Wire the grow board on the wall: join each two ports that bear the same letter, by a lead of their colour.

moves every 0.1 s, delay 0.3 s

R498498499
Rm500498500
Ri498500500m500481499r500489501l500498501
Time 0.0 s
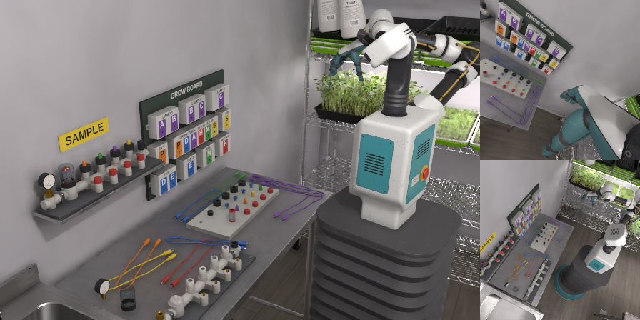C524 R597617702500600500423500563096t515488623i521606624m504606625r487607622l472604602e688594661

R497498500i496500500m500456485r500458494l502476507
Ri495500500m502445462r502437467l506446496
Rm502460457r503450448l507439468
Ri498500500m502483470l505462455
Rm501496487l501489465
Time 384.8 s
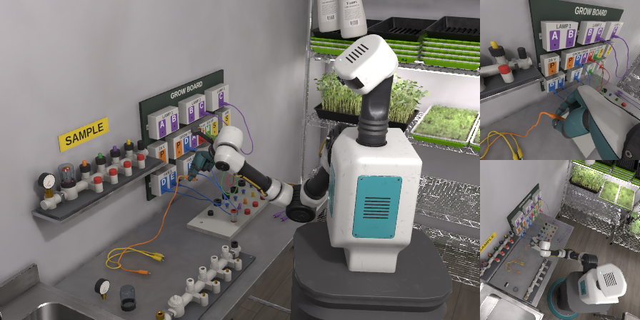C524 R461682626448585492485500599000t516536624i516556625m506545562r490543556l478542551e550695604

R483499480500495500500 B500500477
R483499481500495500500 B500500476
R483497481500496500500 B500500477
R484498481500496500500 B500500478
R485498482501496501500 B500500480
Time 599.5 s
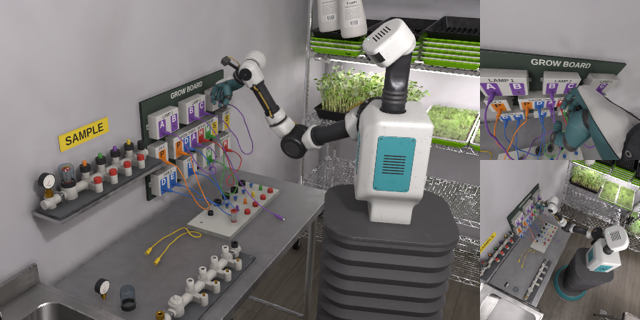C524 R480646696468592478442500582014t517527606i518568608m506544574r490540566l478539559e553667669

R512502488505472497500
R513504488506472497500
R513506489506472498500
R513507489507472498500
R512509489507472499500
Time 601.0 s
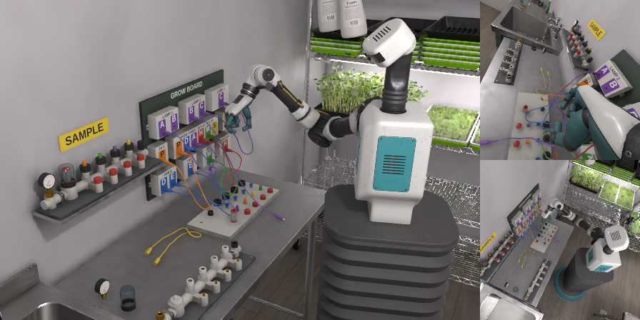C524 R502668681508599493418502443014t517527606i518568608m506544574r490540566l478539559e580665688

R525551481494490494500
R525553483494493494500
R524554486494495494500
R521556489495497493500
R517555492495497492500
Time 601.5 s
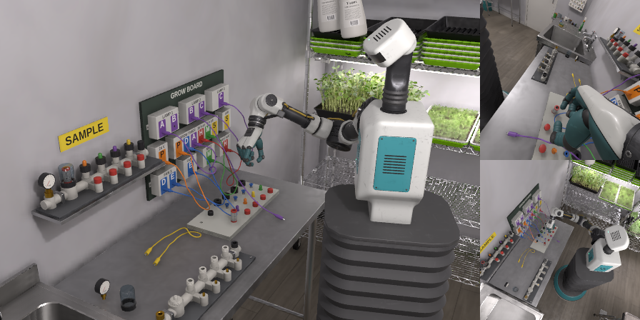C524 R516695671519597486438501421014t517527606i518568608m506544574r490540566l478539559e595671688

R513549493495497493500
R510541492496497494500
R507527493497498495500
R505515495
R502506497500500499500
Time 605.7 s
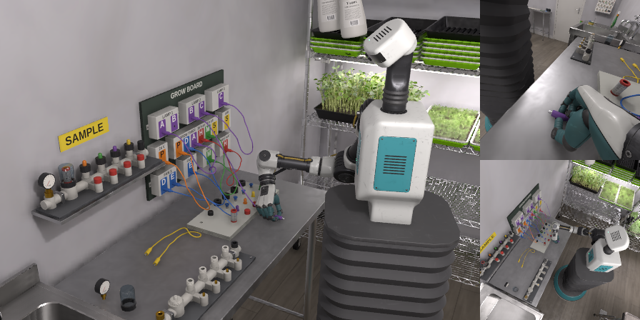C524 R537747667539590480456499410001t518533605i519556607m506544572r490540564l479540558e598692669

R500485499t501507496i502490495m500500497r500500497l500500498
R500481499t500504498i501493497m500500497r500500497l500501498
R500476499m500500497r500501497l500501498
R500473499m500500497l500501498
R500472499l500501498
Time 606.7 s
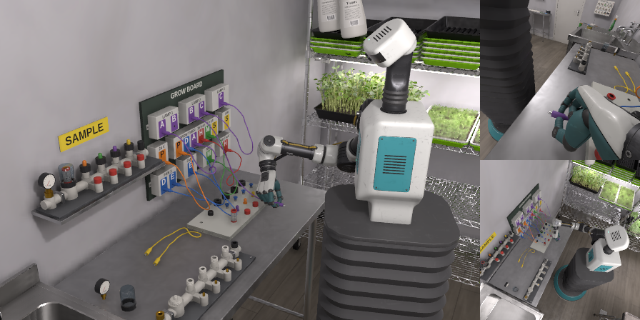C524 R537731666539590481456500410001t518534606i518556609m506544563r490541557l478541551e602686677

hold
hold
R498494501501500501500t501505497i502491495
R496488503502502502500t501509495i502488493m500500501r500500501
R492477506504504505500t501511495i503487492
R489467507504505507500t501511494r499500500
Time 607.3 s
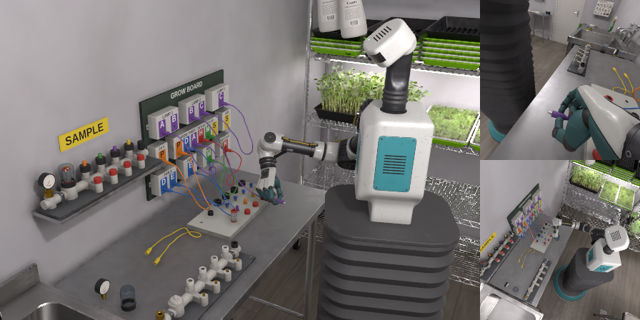C524 R537729666539590480456500410001t518534606i518556609m506545563r490543556l478541551e603684678

R485455506505506508500m500500499r500500499
R481448504505508509500t503511494
R477445502505508508500
R473446502505508507500t502514492i503486491
R470447503504509506500t502513493
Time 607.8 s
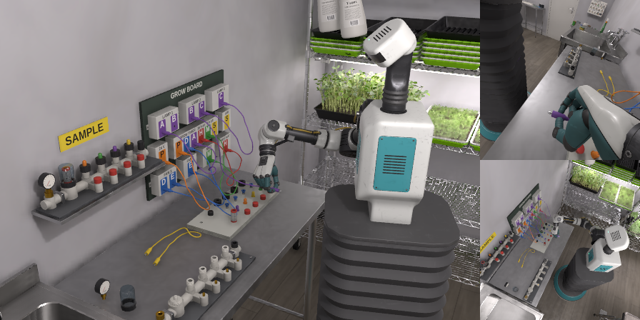C524 R532716670529594484450501414001t517534606i519555608m506545563r490543556l478541551e605674687

R469449505504510505500i503487492
R468450507504512505500t502512493
R467451508505514504500
R466451508505517504500t502515491i503485490
R465452507505520504500t502517490i504483489
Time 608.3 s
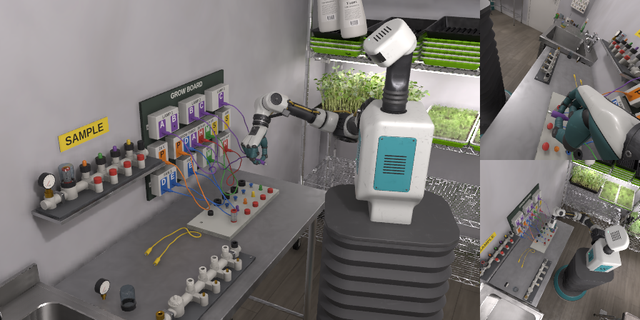C524 R518689672515598489437501423001t518534606i519555608m506545562r490543556l478541551e599664692

R466454505503524502500t503520488i505481487
R468457502501527501500t503522486i505479485
R473466500499529501500t503524484i505477482
R477473499496530500500
R481479499494530500500
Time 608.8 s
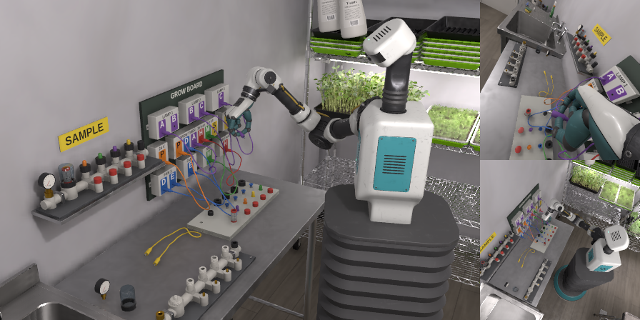C524 R499664677506600492415501448001t518534606i519555608m506545562r490543556l478541551e576666685

R484484499492529501500i505477482
R486488499491528501500
R486490499491528501500
R486493501491529502500t503520487i505480486l500501500
R485494502491529503500t502516490i503483489m500501499r500501499l500501499
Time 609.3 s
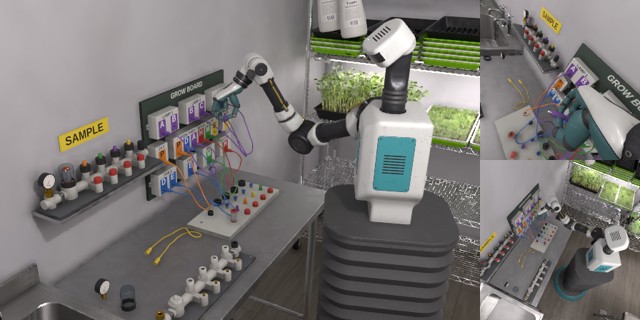C524 R487651677499598482400499498000t518535606i519555609m506545562r490543556l478541551e559666674

R485496504491529503500t502514491i503485490
R485498504491529502500t502512493i503487492
R485501505491529502500t502515491i503484490m500500501l500500501
R486502505492529502500t502517489i504482488
R487504504494529501500t503519487i505481486
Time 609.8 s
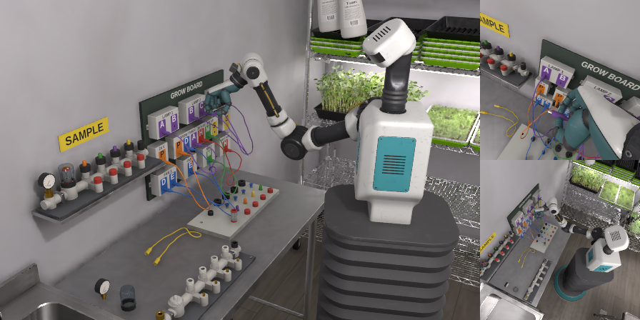C524 R478648678483594469412500548001t518534606i519555609m506546562r490544555l478542550e551668665

R488505503496529501500t503521486i505479484
R489507501497530500500t503523484i506477482r500499500
R491508499498530500500
R492507496500530500500
R493506494502530500500
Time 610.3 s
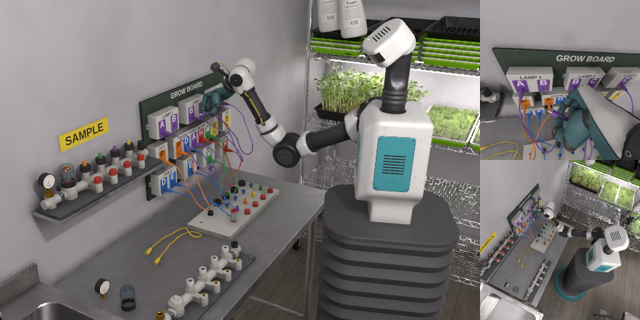C524 R470650681464589471449507586001t519535606i519555609m506546562r490544555l478542551e543670652

R493505492503531500500
R492505491504530500500
R488506492505530501500t502521486i505479484
R485509494506529502500t502520486
R485513498505525503500t501516490i504482488m500500499r499501499l501500499
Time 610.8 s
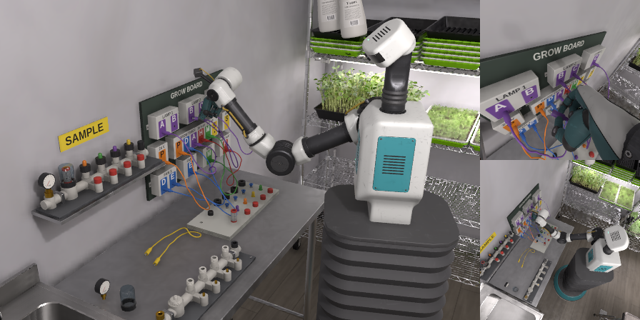C524 R464655680453588494501508600001t519535606i519555609m506546562r490543555l478542551e536669635

R486514502504520504500t501512493i503486492
R487513505503514504500t501510494i503488493
R489510504502510503500
R491505504501506502500m500500501r500500501l500500501
R493502503
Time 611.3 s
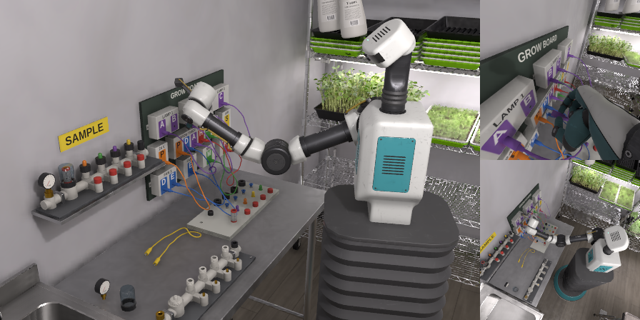C524 R457661680454586523546500589001t518535606i518555609m506546562r490544555l478542550e531663625

hold
hold
hold
hold
hold
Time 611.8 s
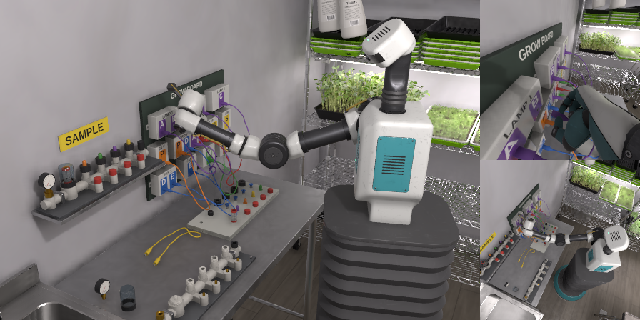C524 R452665683455584530555500584001t518534606i518555609m506546562r490544556l478542551e529659626

hold
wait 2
R500499499
R499500501
R497501502500499500500
R495503504500499499500
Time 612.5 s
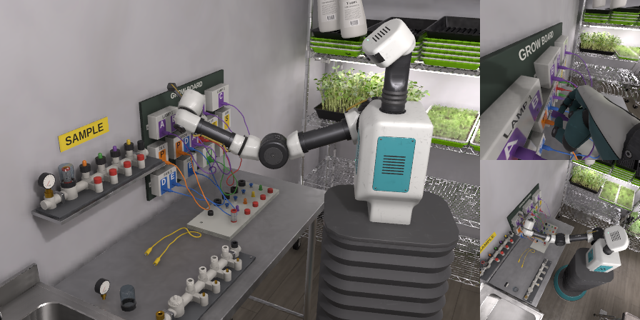C524 R452665683454584529555500584001t518534606i518555609m506546562r490544556l478542551e529659626

R494503504
R494502504500499500500
R494500503
R495499503
R497496501
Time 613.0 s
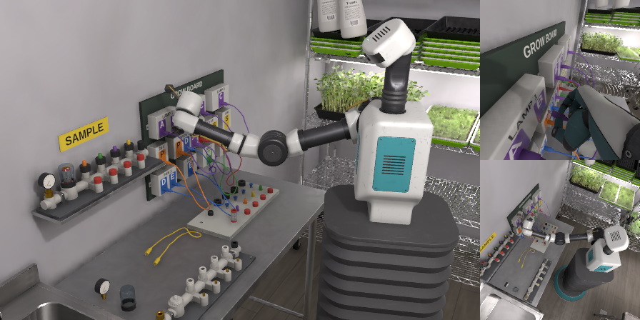C524 R449667684455585529554500584001t518534606i518555609m506546562r490544556l478542551e528656627

R499495499
R499495498t501513493i503485490
R499496498t501516491i504483488
R499496498t502518489i505481486
R499495498t503520487i505479484
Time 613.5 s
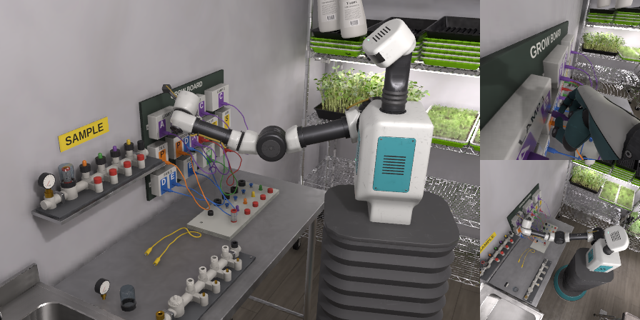C524 R447667686455584529553500585001t518534606i518556609m506546562r490544556l478542551e527653628

R500495497t503522485i505477482
R500494498t504523484i506477481
R500495498
R501495499t503520487i505480485
R501494500t502519488
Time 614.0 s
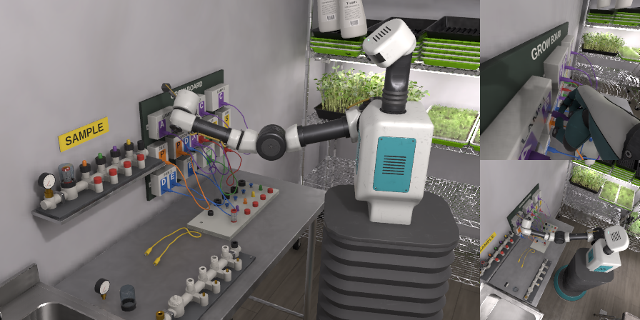C524 R447665686455584528553500585001t517535606i519555609m506546562r490544556l478542551e527652628

R501494500t502521486i505478483
R500494500t504523484i506477481
R500494500t504523484
R500494500
R499495500
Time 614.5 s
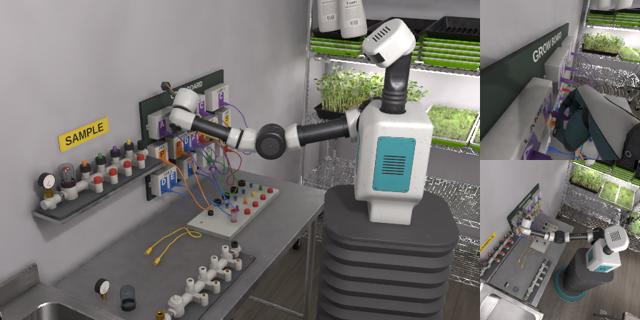C524 R447664686455585528553500585001t517535606i518555609m506546562r490544556l478542551e527652628

hold
hold
hold
hold
hold
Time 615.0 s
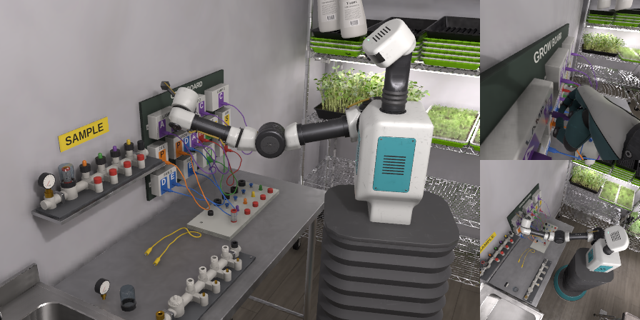C524 R446664686455585528553500585001t516535606i518556609m506546563r490544556l478542551e527650628

hold
R500495499501502501500
R499494498501504501500
R498494499
R498494500
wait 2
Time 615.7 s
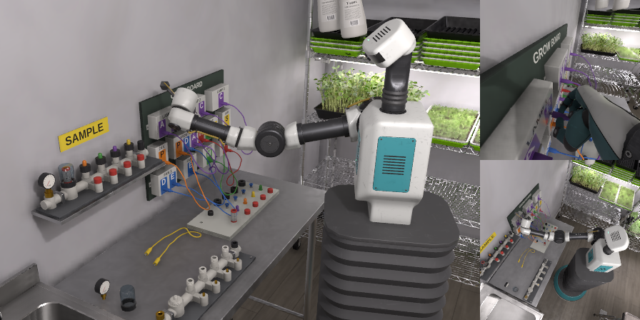C524 R446664686456585530555500583001t516535606i518556609m506546562r490544556l478542551e526649628

hold
hold
R499495499500501501500
hold
R499496499501502501500
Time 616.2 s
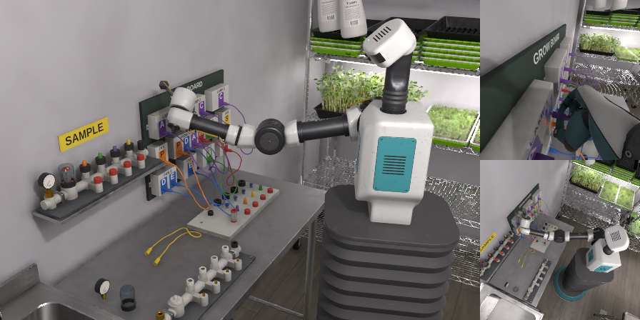C524 R446664686456585530556500583001t516535606i518556609m506546563r490544556l478542551e526647628

R496496501
R494496502
R493496503
R492496504
R492497504501498502500t508523484
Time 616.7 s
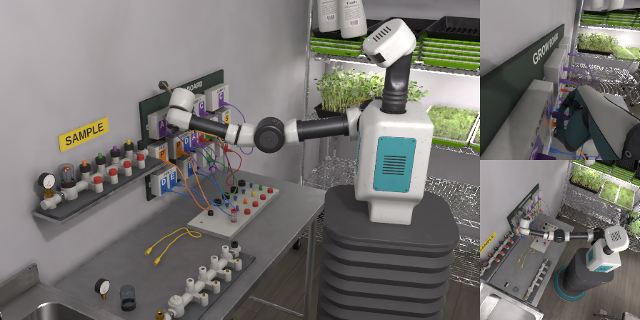C524 R446664686457584532558499581001t515535606i518556609m506546563r490544556l478542551e525645628

R493498504501497503500t507522484
R495497502500497501500
R494496502499499498500
R493496502499502498500
R494496501500505500500
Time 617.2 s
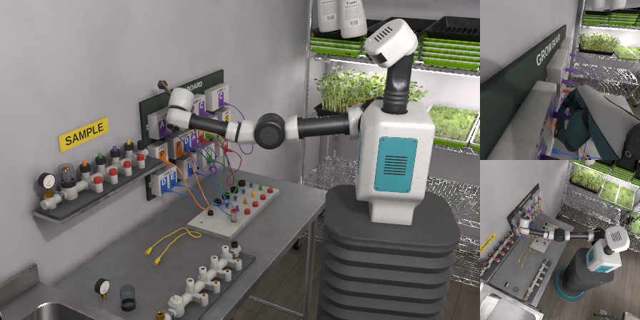C524 R444664687455583531557500582001t514535606i518556609m506546563r490544556l478542551e525644628

R494497501501504503500
R494497501502501504500
R495497502501498502500
R495497502500497500500
R497496501500497499500
